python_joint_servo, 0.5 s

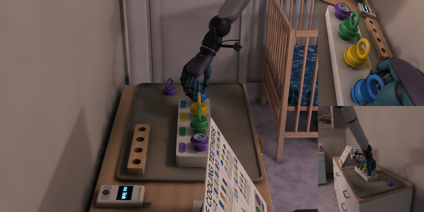R joints 51 71 41 96 -3 11 -80, 556 -70 92, 3 -1 -100, 72 70 2, 42, tips 14 18 124, 22 75 126, 4 75 126, -12 68 122, -28 70 110. Torso joints 891. Base. Camera 665 1368 839, 2 -87 -48, -100 0 -4
arm.servo_j([0.898, 1.244, 0.711, 1.671, -0.052, 0.190, -1.401])
arm.gripper.move(0.042)
arm.move_thumb(0.014, 0.018, 0.124)
arm.move_index(0.022, 0.075, 0.126)
arm.move_middle(0.004, 0.075, 0.126)
arm.move_ring(-0.012, 0.068, 0.122)
arm.move_little(-0.028, 0.070, 0.110)
torso.move(0.891)
base.move(0.000, 0.000, 0.000)

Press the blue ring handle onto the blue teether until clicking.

arm.servo_j([0.896, 1.235, 0.710, 1.677, -0.050, 0.193, -1.397])
arm.gripper.move(0.049)
arm.move_thumb(0.014, 0.013, 0.124)
arm.move_index(0.023, 0.080, 0.126)
arm.move_middle(0.004, 0.079, 0.126)
arm.move_ring(-0.012, 0.073, 0.122)
arm.move_little(-0.028, 0.075, 0.110)
